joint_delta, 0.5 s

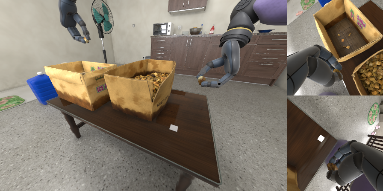R joints 103 3 -72 49 95 -105 148, 655 -3 248, -23 72 -65, -42 -68 -60, 14, tips 17 22 105, 26 51 107, 7 51 107. L joints 114 72 -71 93 -97 108 -60, 607 470 373, 15 -50 -85, 13 -85 52, 4, tips 17 -28 106, 26 -47 107, 7 -47 107. Torso joints 42. Camera 296 41 357, 78 39 -48, 44 -90 0

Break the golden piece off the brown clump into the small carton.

R500501500501500500500486t500504499i500495498m500498499 L492423473174409474241496t498495499i500503499m500502499
